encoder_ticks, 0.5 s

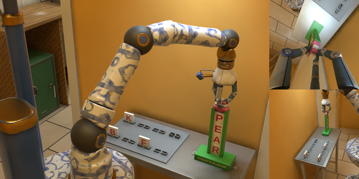R joints -11 37 -38 72 22 77 -46, 583 -115 263, 1 -1 -100, 94 34 0, 13, tips 0 -20 144, 5 10 142, -7 10 143. Torso joints 541. Camera -435 -804 940, 57 68 -46, 76 -65 -1
1927,2466,1615,2870,2295,2929,1527,13,0,-20,144,5,10,142,-7,10,143,541

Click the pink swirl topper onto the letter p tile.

1928,2468,1615,2871,2296,2927,1526,41,0,-34,146,22,16,145,-23,16,146,541
